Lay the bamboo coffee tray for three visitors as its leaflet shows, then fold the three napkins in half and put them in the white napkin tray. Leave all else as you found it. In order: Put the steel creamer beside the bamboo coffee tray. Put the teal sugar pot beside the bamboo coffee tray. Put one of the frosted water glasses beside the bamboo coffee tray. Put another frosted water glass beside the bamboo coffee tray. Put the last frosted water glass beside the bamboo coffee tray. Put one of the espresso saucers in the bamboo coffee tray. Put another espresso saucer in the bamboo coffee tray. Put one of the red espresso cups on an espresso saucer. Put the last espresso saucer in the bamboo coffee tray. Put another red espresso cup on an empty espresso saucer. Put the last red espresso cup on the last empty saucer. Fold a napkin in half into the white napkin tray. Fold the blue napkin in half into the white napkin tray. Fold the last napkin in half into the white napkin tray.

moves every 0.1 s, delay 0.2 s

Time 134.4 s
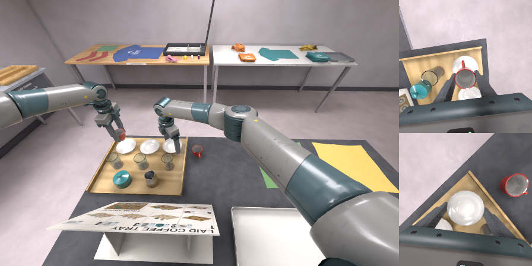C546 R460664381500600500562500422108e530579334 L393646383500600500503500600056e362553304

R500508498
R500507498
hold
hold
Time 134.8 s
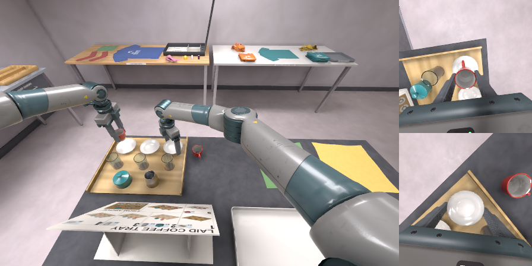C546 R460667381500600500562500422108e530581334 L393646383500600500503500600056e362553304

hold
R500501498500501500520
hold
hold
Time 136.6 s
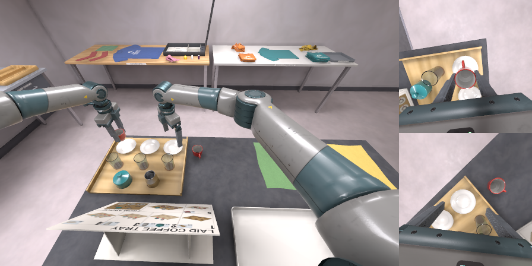C546 R465643380500600501561501421128e538568338 L393646383500600500503500600056e362553304

R573498472499504499500
R574501472499504500500
R574502471499505500500
R574502471499505500500
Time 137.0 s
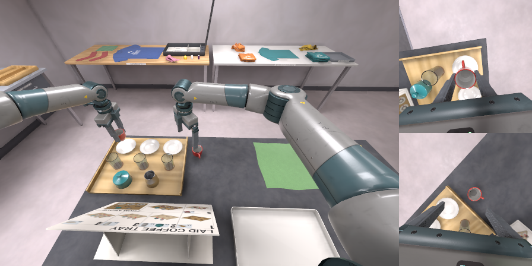C546 R486639372500600501558501419128e561565340 L393646383500600500503500600056e362553304

R574502471499505499500
R574503471499504499500
R574503471499504499500
R574503471499504499500
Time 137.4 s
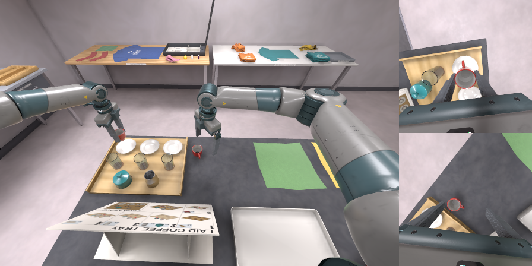C546 R509639364499600501554501416128e586565336 L392646383500600500503500600056e361554304

R574502472499504500500
R574502472499504500500
R573502472499504500500
R573502472499505499500
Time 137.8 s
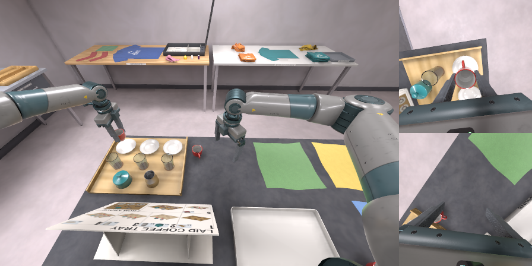C546 R532640356499600501550501413128e608566327 L392646384500600500503500600056e361554304

R573501472499505499500
R573501472499505499500
R573501471499504499500e555494441
R573502471500504499500e550492439
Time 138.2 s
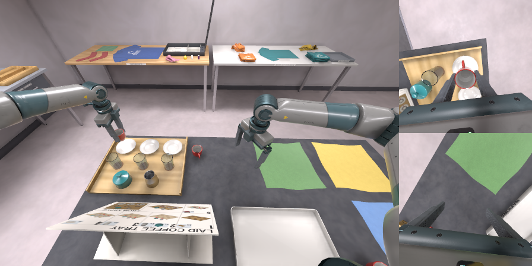C546 R555641348499600500546501411128e628565312 L392646384500600500503500600056e361554304

R572502470500504499500
R571501468500504499500
R570502465499505499500
R568501462500505500500
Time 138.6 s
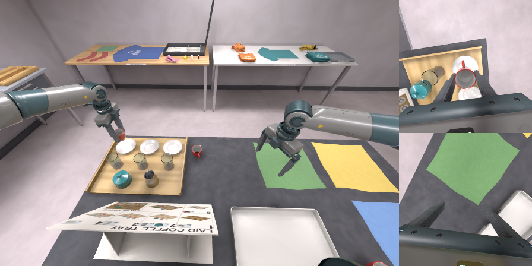C546 R578641339500600501542501409128e645563293 L392646384500600500503500600056e361554305

R566502458500505500500
R563502454500505500500
R560502449500505499500
R557502446500505499500
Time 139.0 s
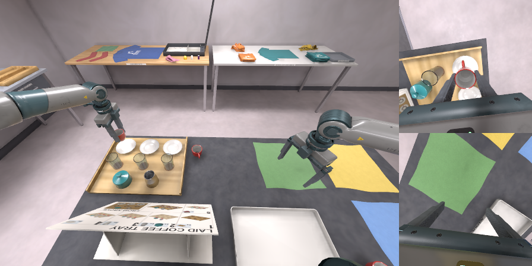C546 R599642328499600500537501407128e657560270 L392646384500600500503500600056e361554305

R552502441499505499500
R547502437499505500500e507485425
R541503433499505500500e501485425
R536503430500506500500e496484423
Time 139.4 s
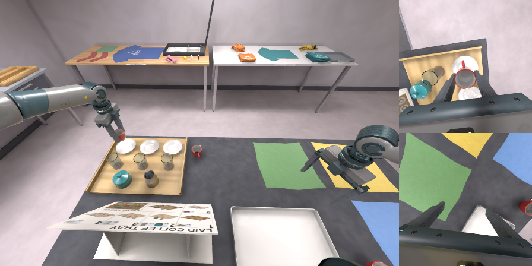C546 R617643312500600500532501405128e663555245 L392646384500600500503500600056e361554305

R530503427500506500500e491482424
R526503425500505500500e486481425
R523503424499505499500e482481430
R521503424499505499500e478479431
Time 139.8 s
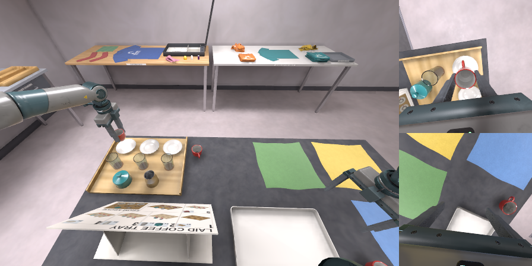C546 R628644291499600500526501404128e662549218 L392646384500600500503500600056e361554305

R521503424499505500500e473479433
R520505426500505500500e470478438
R518511434500505500500e473485451
R514517447e481493468
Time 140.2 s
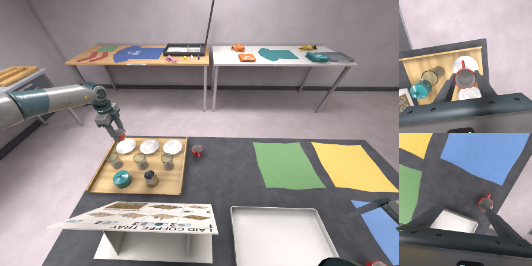C546 R636645268500600500522500402128e654542193 L392646384500600500503500600056e361554305

R509522466
R504522482
R501516493
R500509497
